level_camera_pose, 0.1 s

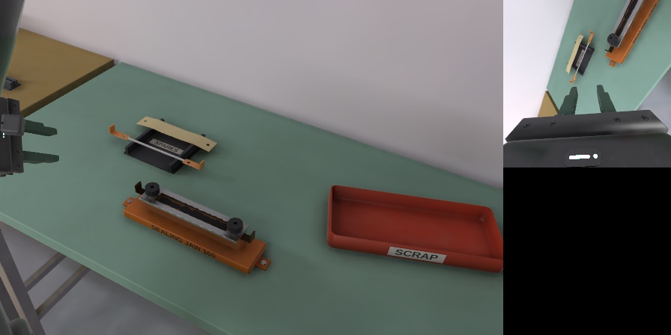R -310 477 604, 40 63 66, 17 66 -73, 35. Camera 666, 4 64 77, 100 -6 0
R422619401540563566517566427035

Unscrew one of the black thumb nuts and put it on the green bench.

R428617402537569561473572436035
